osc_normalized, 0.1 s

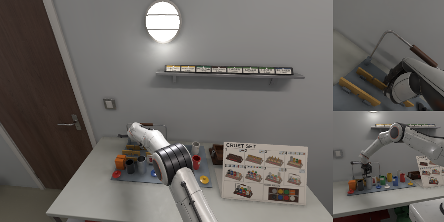R 800 401 47, 6 -1 -100, 100 0 6, 0, tips 21 55 176, 34 76 178, 9 76 177, -14 57 83, -30 58 75. Base. Camera 33 166 784, 87 7 -49, 8 -100 0

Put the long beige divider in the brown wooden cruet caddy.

[0.000, 0.000, 0.031, 0.000, 0.000, 0.000, 1.00, 0.000, 0.000, 0.000, 0.000, 0.000, 0.000, 0.000, 0.000, 0.000, 0.000, 0.000, 0.000, 0.000, 0.000, 0.000, 0.000, 0.000, 0.000]
